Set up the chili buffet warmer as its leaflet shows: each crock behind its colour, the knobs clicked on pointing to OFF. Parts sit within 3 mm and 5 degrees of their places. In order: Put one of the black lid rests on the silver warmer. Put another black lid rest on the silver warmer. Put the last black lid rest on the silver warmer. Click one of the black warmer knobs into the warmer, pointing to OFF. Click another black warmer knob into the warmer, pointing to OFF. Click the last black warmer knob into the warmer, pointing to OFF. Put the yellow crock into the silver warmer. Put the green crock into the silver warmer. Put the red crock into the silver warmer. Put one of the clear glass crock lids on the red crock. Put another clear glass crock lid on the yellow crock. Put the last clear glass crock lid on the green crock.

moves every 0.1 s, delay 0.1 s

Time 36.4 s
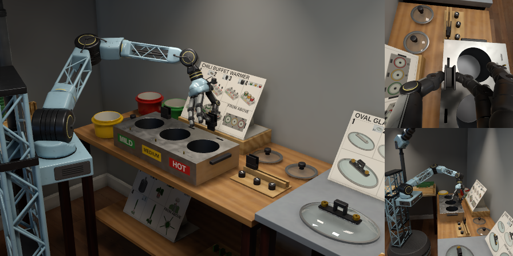C523 R519720794535585460429496430017t500480675i530594676m500520677r470595676e381654828

R458501541e459508505
R463503536e464508504
R469506530500499501500e472508503
R480510521e482507502
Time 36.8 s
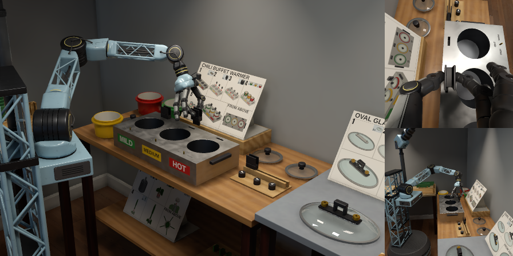C523 R503720810535584460429496430017t500480675i530594676m500520677r470595676e365657831

R489512511500500501500
R496508504
R499504501
hold
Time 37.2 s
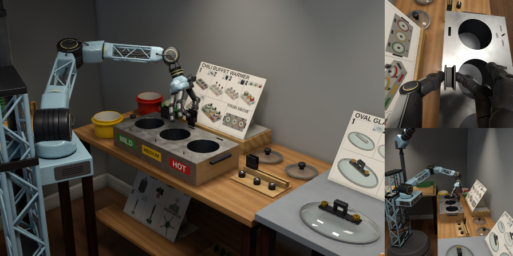C523 R498724814535585460429495430017t500480675i530594676m500520677r470595676e359660832

hold
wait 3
R501501500500501500500
R501502500500502500500
R501503500
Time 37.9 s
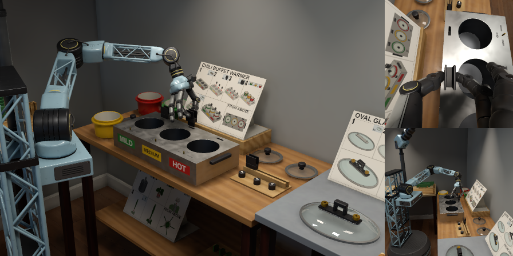C523 R498724814534585460429495430017t500480675i530594676m500520677r470595676e360660832

R501503500500501500500
R500504499
R500505499
R500506500
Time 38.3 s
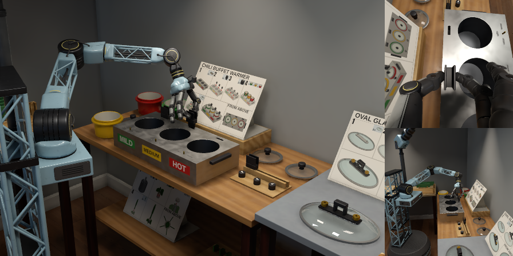C523 R499726814534585459428495431017t500480675i530594676m500520677r470595676e360661832

R500506500
R500506500
R500505500
R500506500
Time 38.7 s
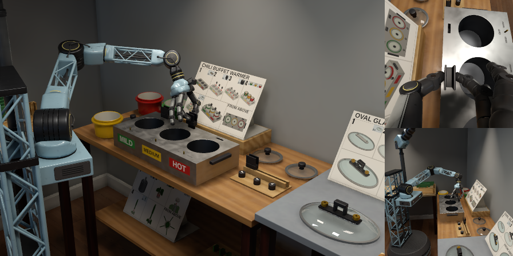C523 R499728814534585459428495431017t500480675i530594676m500520677r470595676e361662832

R500506499
R500506499
R500505500
R500506500
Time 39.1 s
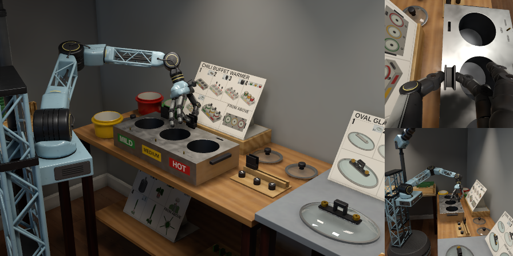C523 R499731814534585459428495431017t500480675i530594676m500520677r470595676e361663833

R500506500
R500506499
R500500500
hold
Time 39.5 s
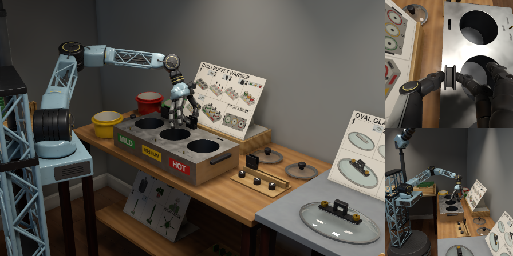C523 R499733814534585459428495431016t500480675i530594676m500520677r470595676e361664833

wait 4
Rt500526487m500457476
R500499499t500513495m500478491
Rt500499500m500499500
Rm500501500
hold
